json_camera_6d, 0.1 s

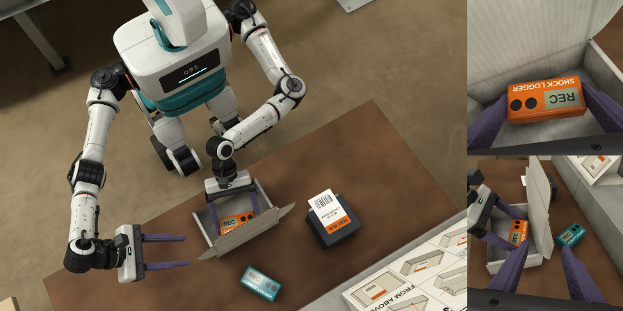R -133 245 1118, 81 9 58, 16 92 -35, 53. L 13 209 1306, 20 89 42, -97 24 -3, 110. Base. Camera 1330, -5 -35 -93
{"right": {"position": [-0.133, 0.245, 1.118], "rotation": [0.566, -0.377, -0.733, 0.155, 0.922, -0.354], "gripper": 0.053}, "left": {"position": [0.013, 0.209, 1.306], "rotation": [0.129, 0.398, -0.908, -0.971, 0.236, -0.034], "gripper": 0.110}, "base": [0.000, 0.000, 0.000]}

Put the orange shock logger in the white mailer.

{"right": {"position": [-0.133, 0.245, 1.117], "rotation": [0.566, -0.377, -0.733, 0.155, 0.922, -0.355], "gripper": 0.053}, "left": {"position": [0.014, 0.213, 1.315], "rotation": [0.128, 0.397, -0.909, -0.971, 0.235, -0.034], "gripper": 0.121}, "base": [0.000, 0.000, 0.000]}
